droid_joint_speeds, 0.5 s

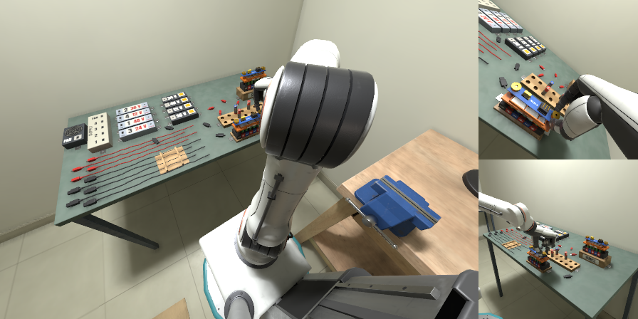R joints 51 0 111 27 57 -90, 489 -317 116, 7 0 -100, 100 1 7, 7, tips 21 46 176, 22 86 178, 9 64 89, -14 61 80, -31 59 72. Torso joints 351. Base. Camera 3 116 589, 50 -32 -80, -54 -84 0

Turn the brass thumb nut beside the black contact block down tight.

[0.00, 0.00, 0.00, 0.00, 0.00, 0.00, 0.92, -0.025, -0.031, 0.008, 0.017, 0.029, 0.008, 0.000, -0.001, 0.012, 0.001, -0.005, 0.010, 0.000, -0.002, 0.007, 0.000, 0.000, 0.000, 0.000]
